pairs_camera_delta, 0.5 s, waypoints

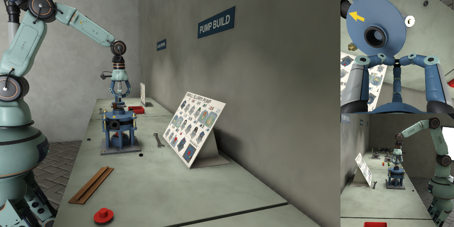R -262 -83 1125, 0 97 23, -16 -23 96, 13, tips 0 -15 131, 13 7 131, -12 7 132. Base. Camera 1258, 1 -98 -22

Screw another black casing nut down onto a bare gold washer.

position x=-31 y=+29 z=-110 rotation rx=-0.3 ry=-55.7 rz=-12.9 grip=-13 thumb thumb_x=+0 thumb_y=+4 thumb_z=-2 index index_x=-6 index_y=-3 index_z=-4 middle middle_x=+6 middle_y=-3 middle_z=-4 | base forward=+0 left=+0 turn_left=+0.0
